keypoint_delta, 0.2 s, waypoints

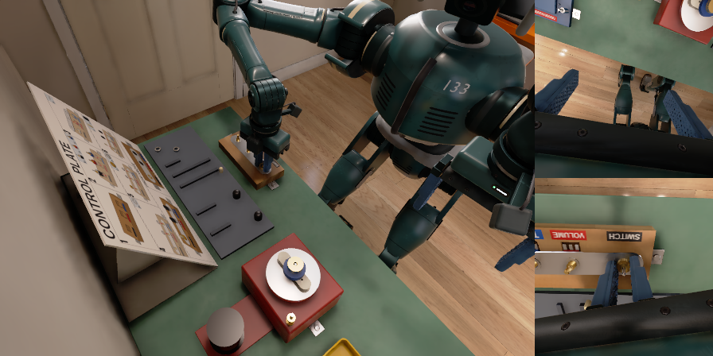R 18 637 557, 0 100 0, 77 0 -63, 16. L 276 383 230, 0 100 0, -67 0 74, 110. Base. Camera 678, 4 78 63, 100 -5 0

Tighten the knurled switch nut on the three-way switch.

R500500500513501492487501510
